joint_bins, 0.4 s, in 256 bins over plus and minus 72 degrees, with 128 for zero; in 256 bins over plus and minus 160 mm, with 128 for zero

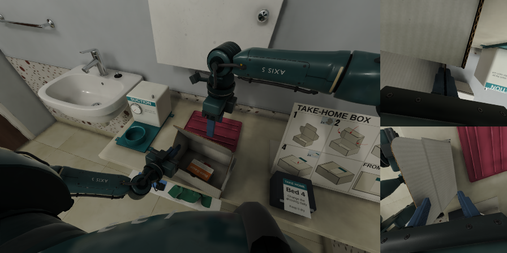R joints 98 -1 -102 72 -79 82 -9, 469 71 268, 0 -1 -100, 99 -16 0, 60. L joints 24 55 -80 109 -60 -53 116, 457 204 114, 97 -18 -18, 18 98 0, 2. Torso joints 424. Base. Head 19 46. Camera 106 27 633, 66 23 -72, 33 -94 0

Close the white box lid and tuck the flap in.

126 130 125 142 124 123 142 138 128 128 128 128 128 128 128 0 128 128 128 128 128 128
